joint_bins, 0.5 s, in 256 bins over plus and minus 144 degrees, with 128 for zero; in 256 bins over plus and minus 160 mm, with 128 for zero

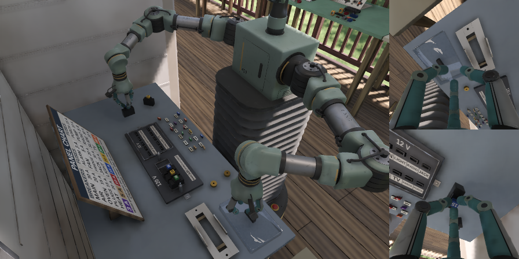R joints 98 44 -115 82 -106 86 -85, 559 -323 123, 0 0 -100, 9 -100 0, 13, tips 0 -13 146, 14 7 146, -13 7 146. L joints 87 74 -89 116 -126 107 12, 403 398 160, 1 0 -100, 100 7 1, 27, tips 0 22 147, 19 -11 147, -19 -11 147. Torso joints 388. Base. Camera 726 704 901, -33 -64 -69, -89 46 -1

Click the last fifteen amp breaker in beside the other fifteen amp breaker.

126 122 134 135 122 130 187 1 128 128 128 128 128 128 128 129 128 128 128 128 128 128 128 128 49 128 128 128 128 128 128 128 128 128 128 128 128 128
